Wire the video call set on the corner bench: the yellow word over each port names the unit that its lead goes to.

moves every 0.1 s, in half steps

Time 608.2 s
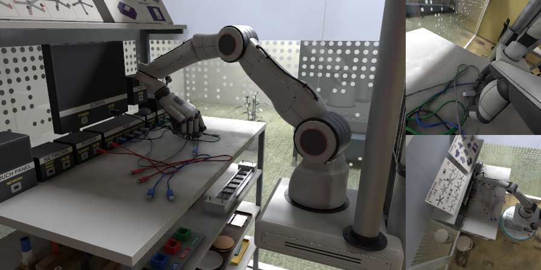C517 R484603568506598520590504456012t524543655i525591657m509562604r486558590l470554581e524511502

Rl500500502
Rr500499502l500501502
hold
Rr500499502
R502498496502494498500t500505500i500494500
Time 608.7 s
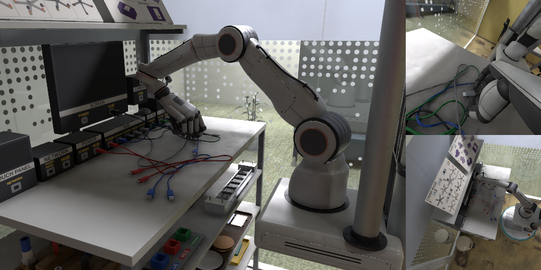C517 R484603568506598520590504456012t524543655i525591657m508561605r486557594l469555584e524511502

R501494488506480496500
R501492480508470495500
R502494478508466495500t500502500m500501501
R503498482508466495500t500499499i500497498m500501500r500500499
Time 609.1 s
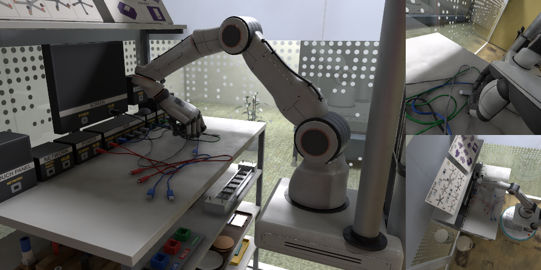C517 R484602565504596526597502478004t524548655i525586657m509561605r486557594l469555584e525505495

R501502486508468495500t501503498i502493497m500501497r500500497l501501498
R501504490506474496500t500499500i500499499m500500501r500500499l501500500
R504506494506480496500t501504499i501496499m500500499r500500499l501500499
R502508498504488498500t500500501i499502501m500500502r500500502l500500502
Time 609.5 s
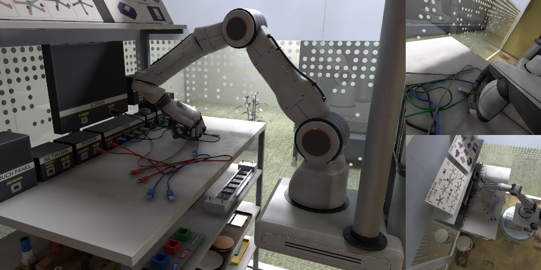C517 R484603564502595531600500495002t525549654i526583655m509561604r486557593l470555583e528500489

R502510500
R502508500r500500501
hold
Ri500501501
hold
Ri499502501
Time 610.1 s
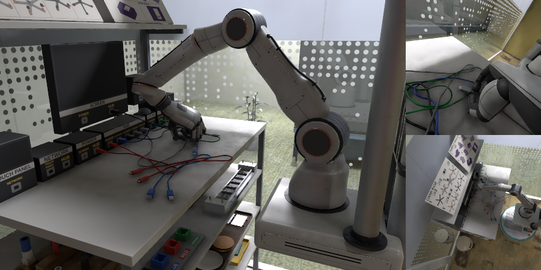C517 R484605564502595531600499497002t525549654i526584656m509562605r486557594l470556585e527500489

Rt500504500i500498501
R504502500t500505500i500496501
hold
Rt499503500i500495500
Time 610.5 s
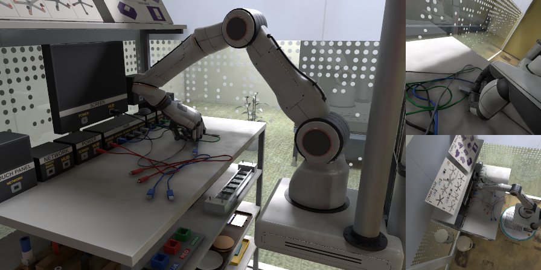C517 R485605564502595531600499497000t525553654i526582657m509561605r486557594l470556585e527500489

Rt500503500i500501500
R500504500t500503500i500501500
Rt500503500
Rt500503500
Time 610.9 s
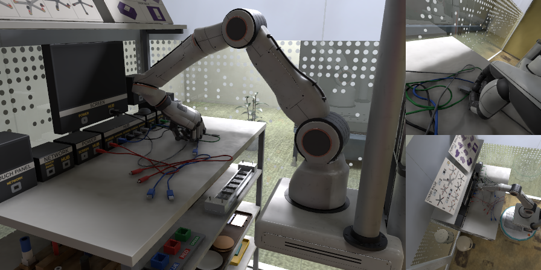C517 R484605564502595531600499497000t525557654i526582656m509562605r486557594l470556585e527500489

R502500500t500504500
R502490500t500504500
R502480500t500503500
R500464504t500504500
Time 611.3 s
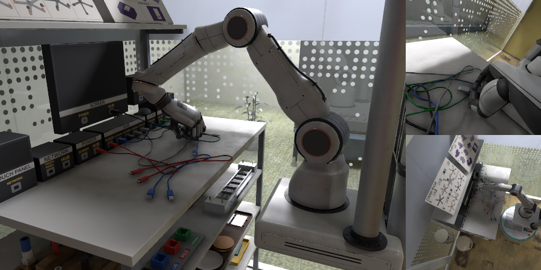C517 R484602564501595531600500497000t525561655i526582657m509562605r486557594l470556585e528500489

R500456506t500502499i500497499l501500499
R502458506t501506496i501492496m500500496r500500496l501500497
R502466506t502510494i502487494l501500496
R500480504t502511494m500500495r500500496
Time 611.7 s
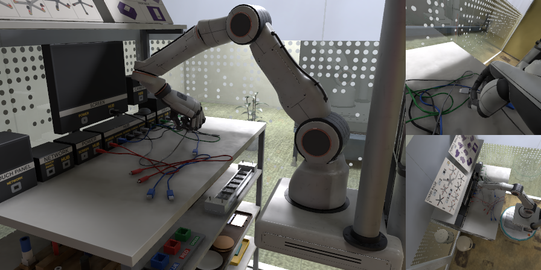C517 R484595565501595531600500497000t525561654i526581656m509562602r486557591l470556582e530498488

Rt501510495i502489495m500500495r500500496l501501496
Rt501511494i502489494r500500496
Ri502488494m500500496r500501496l501501497
R502494500t502512493m500500496r500501496l500501497
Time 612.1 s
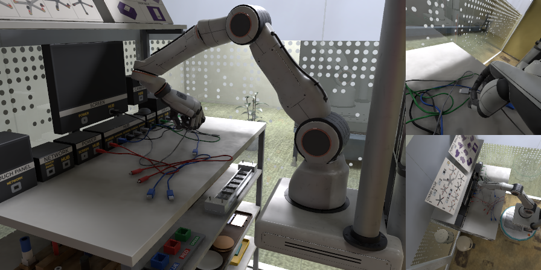C517 R484594565501595531600500496000t525561655i526581657m509562596r486557586l470557577e530498488

R502484504m500500496r500501496l500501497
R501470510502498502500i503487493m500500496r499501496l500501497
R501458516504490504500m500501496r499501497l500501497
R499450518508480505500r499501497
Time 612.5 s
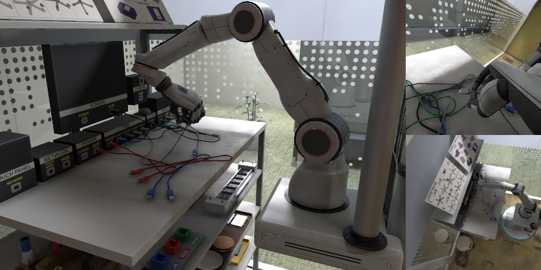C517 R484589568499595532600501500000t525561655i527580657m509562591r486558582l470558574e532496487

R499450518513474507500m500502498r500502498l500501498
R497454518515470509500
R493460519513470511500r500502499
R487464519513470513500r499502499
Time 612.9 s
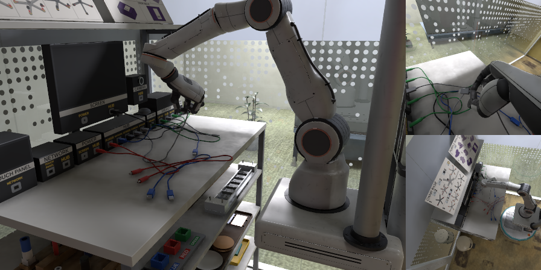C517 R482578573483590540597507524000t525561655i527580657m509564589r486560579l469559572e542489481

R483472519513470513500
R481478519511470513500
R477482520511470515500
R475486520509470515500
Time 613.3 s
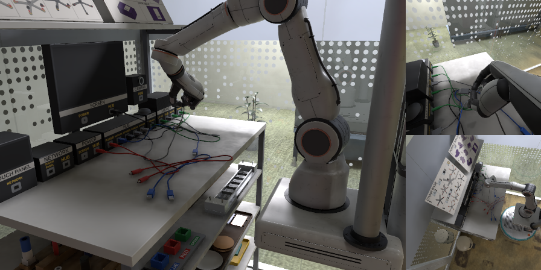C517 R476573578465584542588514546000t525561655i527580657m509564589r485561579l469559572e550485476

R475488518509470515500
R473488520507470518500
R473490518507470518500
R473490518505472518500
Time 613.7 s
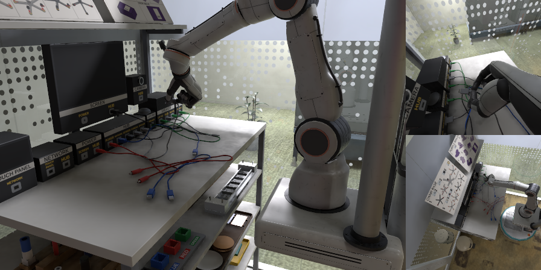C517 R468571582447577536573520565000t525561655i527580657m509564589r485561579l469559572e556483474

R471490518503472518500
R467492518503472518500
R463496513503472518500
R459496511501472518500
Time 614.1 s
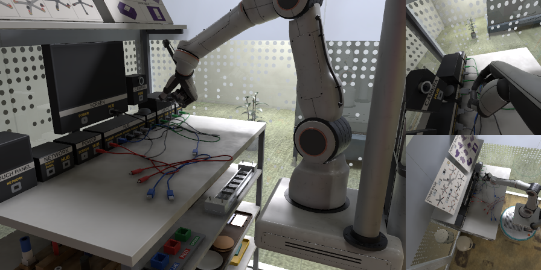C517 R459570584431568525555527579000t525561655i527580657m509564589r485561579l469559572e558482474

R455498513499474518500
R453498515499478516500
R461498515
R473498512
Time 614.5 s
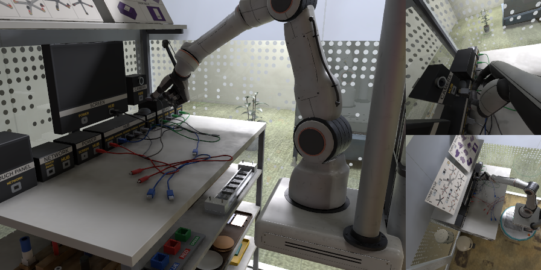C517 R450569587423563515542531585000t525561655i527580657m509564589r485561579l469559572e556484478

R486498505
hold
R502498500502500502500
hold
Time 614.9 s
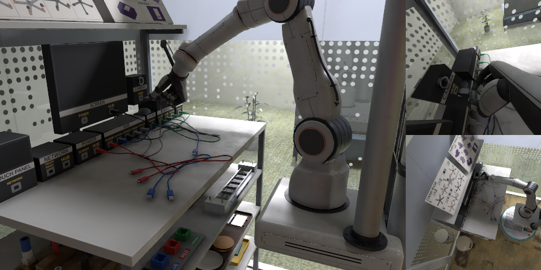C517 R448569588423562516542531585000t525561655i527580657m509564589r485561579l469559572e554484479

hold
R500496502496502498500
R496496502492504499500
R492496503492504499500
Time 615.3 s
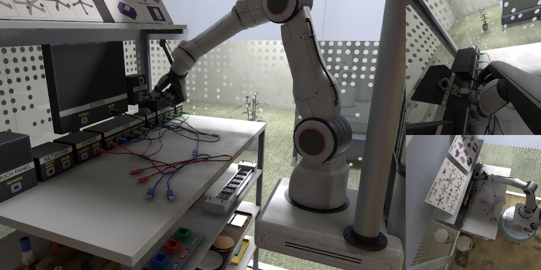C517 R448569588424563515544534583000t525561655i527580657m509564589r485561579l469559572e554485480

R492498503494502498500
R494496502496502500500
R498498502498500500500
R498498500
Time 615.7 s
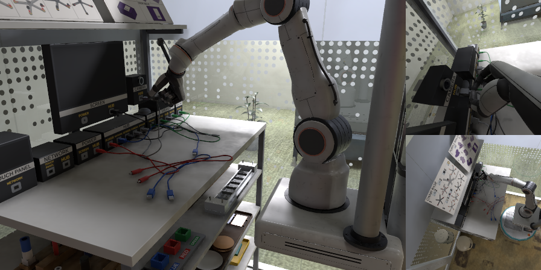C517 R446569589424564514545536582000t525561655i527580657m509564589r485561579l469559572e552486481

hold
R498496500
hold
R498498500
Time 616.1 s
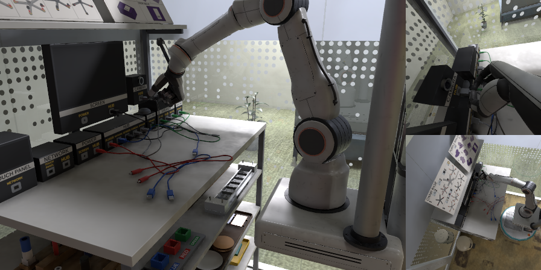C517 R446569589424564514545535582000t525561655i527580657m509564589r485561579l469559572e552486482

hold
R498498500
hold
R498498500
R496498500
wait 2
